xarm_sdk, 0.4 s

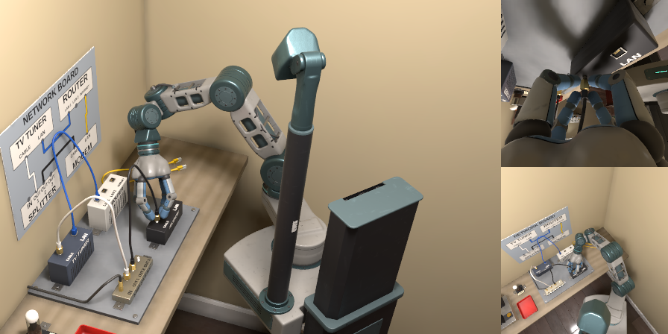R 322 302 94, -56 16 -81, -75 -53 41, 26, tips 0 -23 157, 23 0 157, 0 23 157, -22 0 157. Base. Camera -910 912 1312, 64 -47 -61, -55 -83 7
arm.set_servo_cartesian([322.3, 302.3, 93.6, 153.1, 24.7, -66.8])
arm.set_gripper_position(139)
arm.move_thumb(0.0, -22.6, 157.3)
arm.move_index(22.5, 0.0, 157.3)
arm.move_middle(0.0, 22.6, 157.3)
arm.move_ring(-22.5, 0.0, 157.2)
base.move(0.0, 0.0, 0.0)

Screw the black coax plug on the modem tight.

arm.set_servo_cartesian([323.1, 301.7, 90.5, 152.9, 24.2, -60.3])
arm.move_thumb(0.0, -21.9, 157.3)
arm.move_index(22.1, 0.0, 157.2)
arm.move_middle(0.0, 21.8, 157.3)
arm.move_ring(-22.6, 0.0, 157.2)
